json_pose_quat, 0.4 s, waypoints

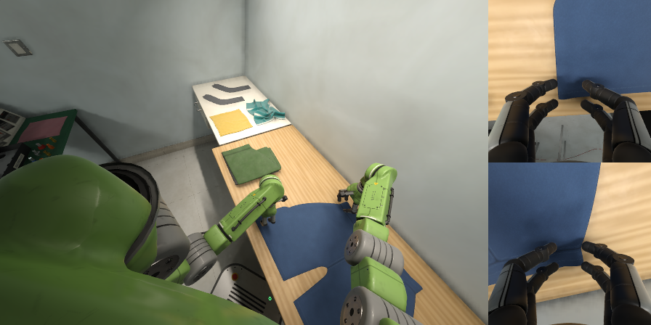R 620 -258 860, 0 0 -100, 82 57 0, 38, tips 18 -27 146, 18 27 147, -18 27 147, -18 -27 147. L 392 79 859, 0 1 -100, -73 -68 -1, 37, tips 18 26 146, 18 -26 147, -18 -26 147, -18 27 147. Base. Camera 101 33 1604, 56 28 -78, 45 -89 0
{"right": {"position": [0.620, -0.258, 0.860], "rotation": [0.002, 0.463, 0.886, 0.002], "gripper": 0.038, "thumb": [0.018, -0.027, 0.146], "index": [0.018, 0.027, 0.147], "middle": [-0.018, 0.027, 0.147], "ring": [-0.018, -0.027, 0.147]}, "left": {"position": [0.392, 0.079, 0.859], "rotation": [0.005, -0.918, 0.397, 0.001], "gripper": 0.037, "thumb": [0.018, 0.026, 0.146], "index": [0.018, -0.026, 0.147], "middle": [-0.018, -0.026, 0.147], "ring": [-0.018, 0.027, 0.147]}, "base": [0.000, 0.000, 0.000]}

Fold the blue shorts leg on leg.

{"right": {"position": [0.628, -0.254, 0.822], "rotation": [-0.001, 0.463, 0.886, 0.001], "index": [0.018, 0.027, 0.146], "middle": [-0.018, 0.027, 0.146], "ring": [-0.018, -0.027, 0.146]}, "left": {"position": [0.396, 0.085, 0.816], "rotation": [0.001, -0.917, 0.400, 0.003], "thumb": [0.018, 0.027, 0.146], "index": [0.018, -0.027, 0.146], "middle": [-0.018, -0.027, 0.146], "ring": [-0.018, 0.027, 0.146]}}
